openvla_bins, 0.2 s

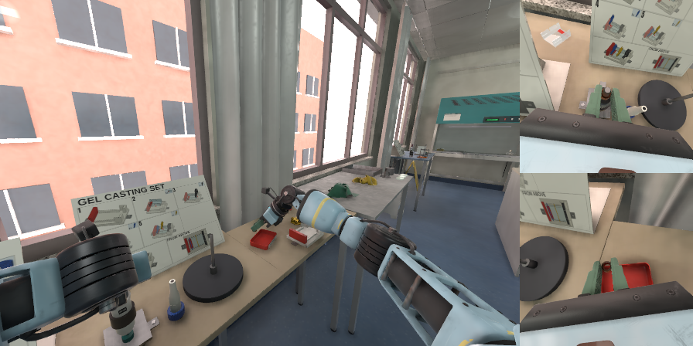R -17 216 750, -66 64 40, 34 -23 91, 18. L -294 226 380, -46 51 73, 79 -14 60, 18. Base. Camera 1329, 0 -97 -24

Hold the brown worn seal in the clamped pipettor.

128 128 128 128 128 128 1 127 132 129 128 128 128 0 128 128 128
